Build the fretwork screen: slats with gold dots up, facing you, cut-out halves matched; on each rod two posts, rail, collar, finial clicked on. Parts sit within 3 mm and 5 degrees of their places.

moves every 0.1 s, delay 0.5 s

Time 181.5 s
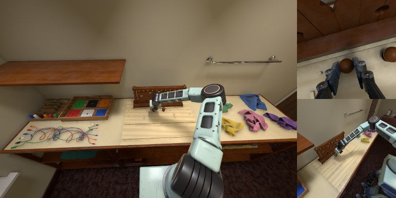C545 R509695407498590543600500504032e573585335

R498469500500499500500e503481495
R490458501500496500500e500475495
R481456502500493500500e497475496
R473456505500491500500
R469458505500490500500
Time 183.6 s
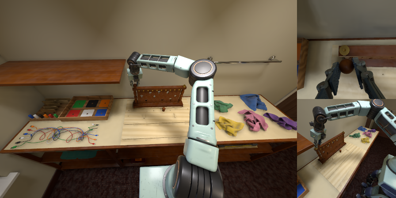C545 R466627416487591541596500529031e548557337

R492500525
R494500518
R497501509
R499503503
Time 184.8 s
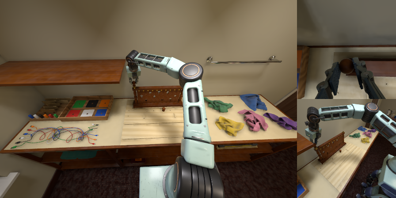C545 R463629426487590541596500529031e540562340

R500506500
R500508500
R500507501
R500508501
R499511502
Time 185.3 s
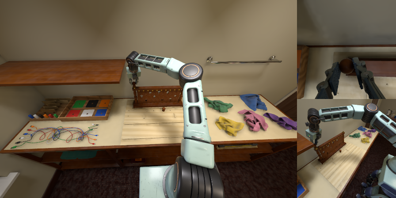C545 R464630426487590541596500529031e540563341

R499513502
R499514503
R499515503
hold
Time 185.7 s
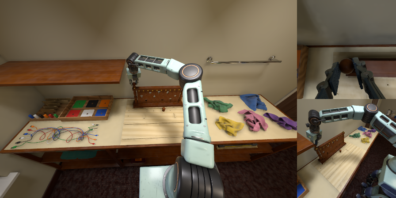C545 R463632427487590542596500529031e540564341

hold
R500511502
R500506501
R500503501
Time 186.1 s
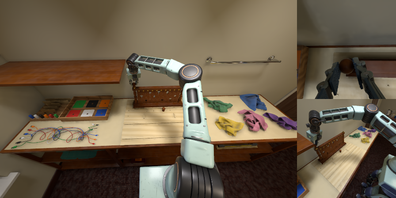C545 R463632427487590542596500529031e540564342

R500500500
R500499500
R500498500
hold
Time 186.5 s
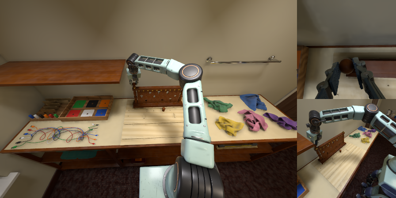C545 R463632427487590542596500529031e540563341

R500497500
hold
hold
R500497500500499500515
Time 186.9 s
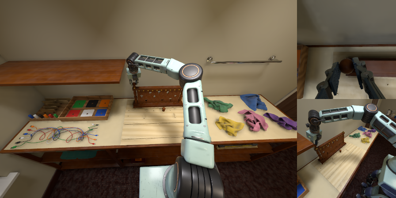C545 R464632426487590541596500529031e540563341

hold
R500499499500500500500
R500502499
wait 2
R501493496e505499499
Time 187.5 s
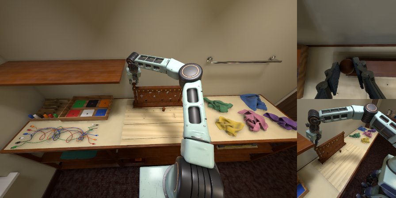C545 R463631426487590541595501530042e540563341

R503481488
R512483482500502500500
R525498478500505500500
R535516481499507500500
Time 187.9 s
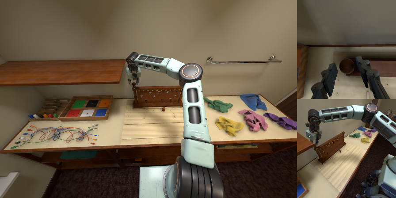C545 R463631426487590541596500529046e540563341

R538528487499507500500
R538535489499507500500
R538536490499507500500e528509493
R538535491499506500500
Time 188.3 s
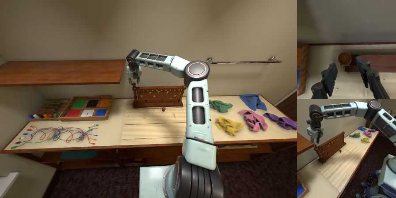C545 R469627419488590542597501526046e548558337

R538535491500506500500
R537534490501505500500
R538534489500504499500
R539533490500504499500e523511491
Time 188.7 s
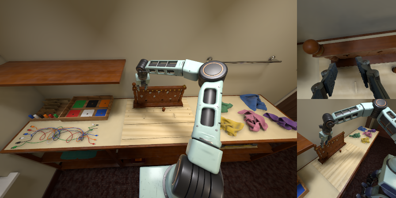C545 R486640414493590542599501515046e561559333

R540533489
R541532488500502500500
R541529489
R540530490499501500500e524514486
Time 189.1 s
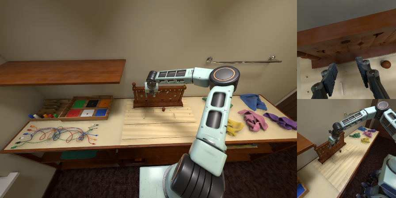C545 R501654410496590543600501509046e569561330

R537533492e523520488
R530533496e516519493
R518529502e506516500
R508519504e501513503
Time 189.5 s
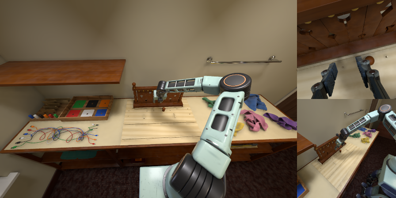C545 R521670405498590544600500505046e582566323

R503509502
R501501500
hold
hold
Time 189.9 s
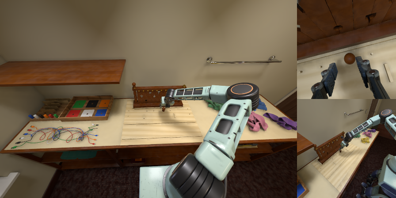C545 R533683403498590543600500504046e589574320

R499507504
R499514507
R499516508
R499514507
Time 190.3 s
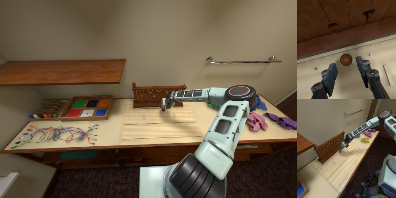C545 R534686403498590543600500504046e589576321

R500512505
R500509505
R499506502
R500502501
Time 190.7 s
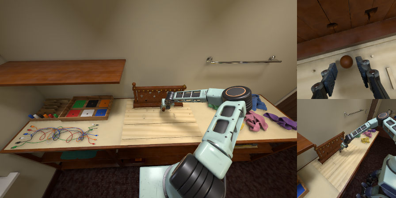C545 R534690406498590543600500504046e588580323

hold
hold
R500500500500500500474
hold
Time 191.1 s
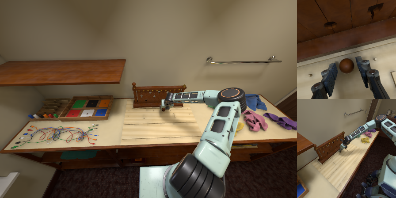C545 R534695408498590543600500504046e587583325

hold
hold
hold
hold
hold
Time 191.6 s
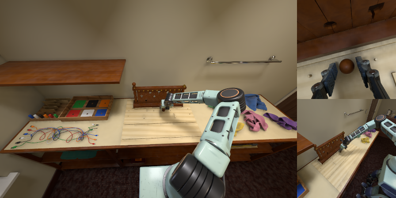C545 R534695408498590543600500504040e587583325

hold
R500497500
R500483500
R502468500e504480492
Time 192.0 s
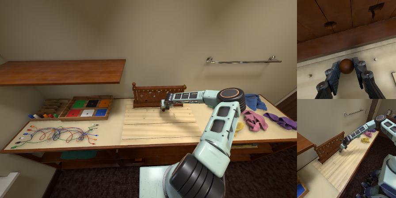C545 R534695408498590543600500504032e587583325

R512459501e508475486
R523456503500499500500e511472480
R532457505e513473476
R536459505500499500500e514478475
R536460507e512482477
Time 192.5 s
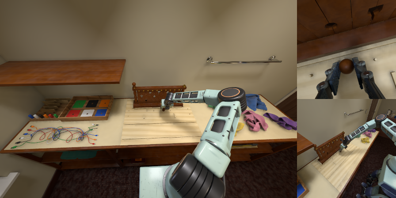C545 R534690408498590543600500504031e587578323

R535459508e510486480
R533458509
R533457508
R533457506500501500500
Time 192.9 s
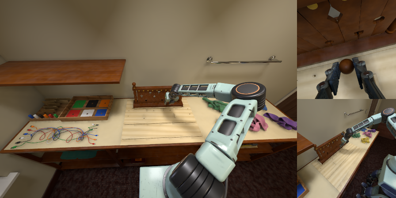C545 R543673409498590543600500505031e591569316

R533458504
R531459506
R529461509500501500500
R519473513e498502505
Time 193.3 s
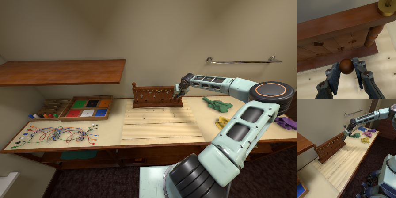C545 R560652413498590543600500505031e597561305

R509485516
R503495512
hold
hold
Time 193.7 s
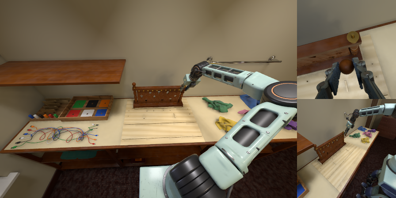C545 R575633415498590543600500504031e598557300

hold
R500500513
R499499526
R498500526
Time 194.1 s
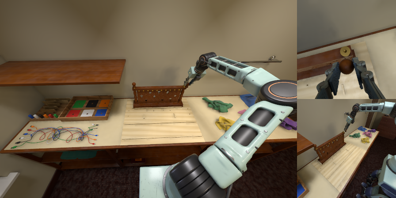C545 R579627420498590543600500504031e596559303

R499501519
R501501509
R500503503
R500504500
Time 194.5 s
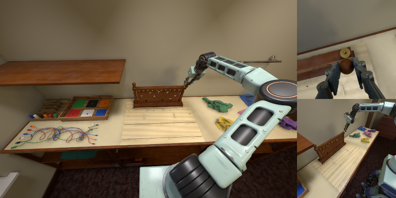C545 R579627424498590543600500504031e594561309

R500504500
R500505500
R500505500
R500504500
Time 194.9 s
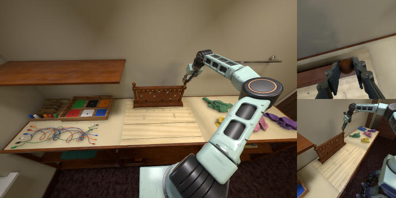C545 R578627431498590543600500504031e591563313

hold
hold
hold
R501502500
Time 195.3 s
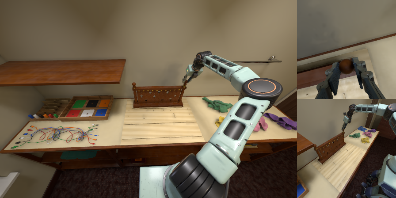C545 R578629431498590543600500504031e591564313

R500505500
R500507500
R500507501
R500507501
R501510501
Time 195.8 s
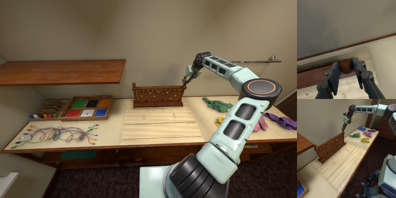C545 R578630431498590543600500504031e592564313

R501512502499500500500
R501513503
R500514503
hold
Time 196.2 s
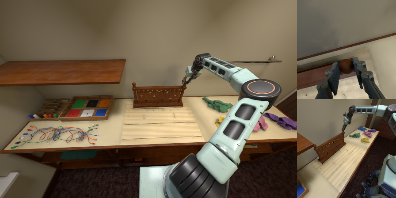C545 R578632431498590544600500504031e592564313

hold
R501510502
R501506501
R500502500
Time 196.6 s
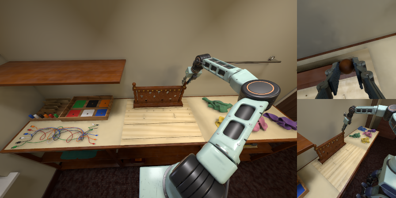C545 R578632432498590544600500503031e592565314

R500500500
R500498500
R500497500
hold
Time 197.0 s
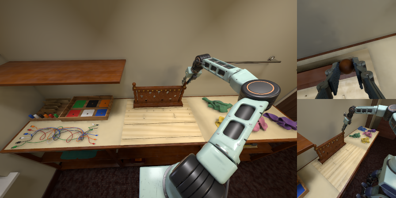C545 R578632431498590544600500503031e592565314

hold
R500497500500500500529
hold
hold
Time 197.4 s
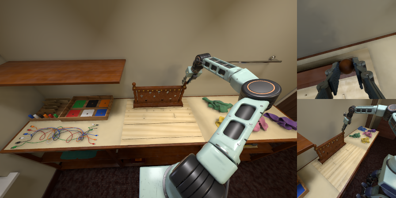C545 R578632431498590543600500503031e592564313

hold
hold
hold
hold
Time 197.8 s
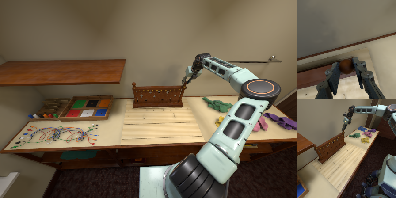C545 R578631431498590543600500503035e591564313

hold
R501494495
R501482488
R506476477
R513481466
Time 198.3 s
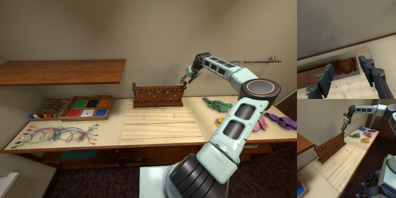C545 R578631431498590543600500503060e591564313

R521490461e520489462
R528498460500500500500e522496459
R531503460
R531504460
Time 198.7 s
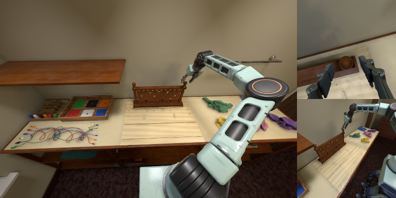C545 R579625425499590543600500503060e594559308

R529503461
R527502462
R524502467
R518502476
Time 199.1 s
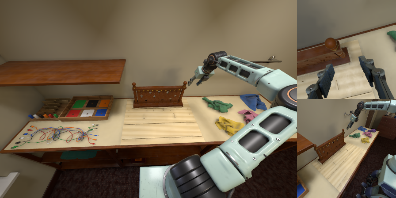C545 R591623408499590544600499503060e602556290

R510502486
R504501494
hold
hold
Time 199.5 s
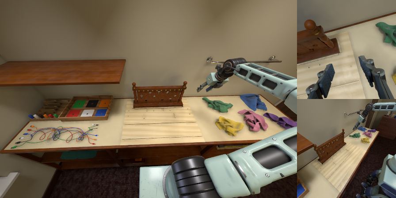C545 R603624392499590544600500503060e607555273

hold
hold
hold
hold
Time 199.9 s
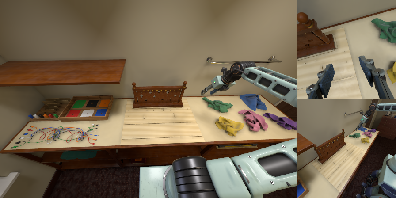C545 R606624388499590544600500503060e608555269

hold
hold
hold
hold
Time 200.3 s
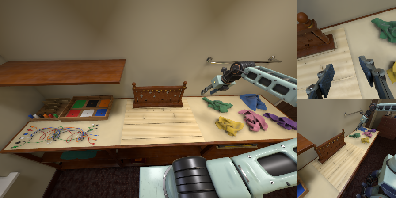C545 R606624388499590543600500503060e608555269

hold
hold
hold
hold
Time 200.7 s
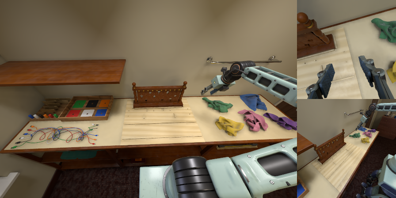C545 R606624388499590543600500503060e608555269

done
